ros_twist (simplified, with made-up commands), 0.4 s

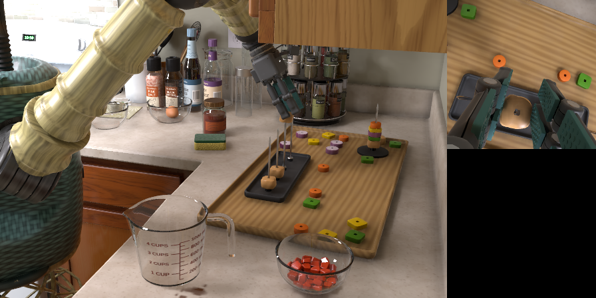R 718 -152 1104, 37 -34 -86, -67 -74 1, 32. Base. Camera 76 -1314 1490, 34 87 -36, 93 -37 0

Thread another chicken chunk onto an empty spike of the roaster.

twist: {linear: {x: 0.000, y: -0.002, z: -0.147}, angular: {x: 0.00, y: 0.00, z: 0.00}}
gripper: {position: 0.030}
cmd_vel: {linear: {x: 0.000, y: 0.000}, angular: {z: 0.000}}
